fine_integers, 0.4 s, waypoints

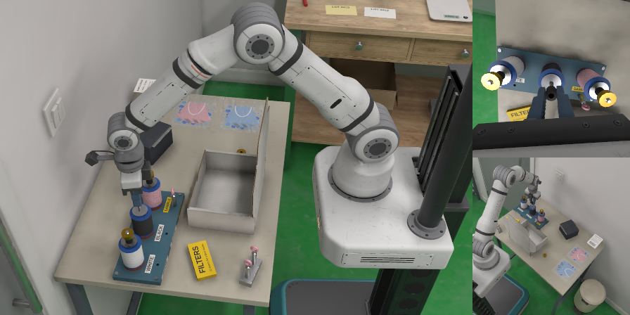R 628 74 150, -1 -1 -100, 14 -99 0, 17. Base. Camera 361 985 1182, 1 -72 -70, -100 -2 0
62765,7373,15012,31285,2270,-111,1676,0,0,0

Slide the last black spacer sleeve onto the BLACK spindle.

62721,7383,12935,31285,2269,-114,810,-5,0,0
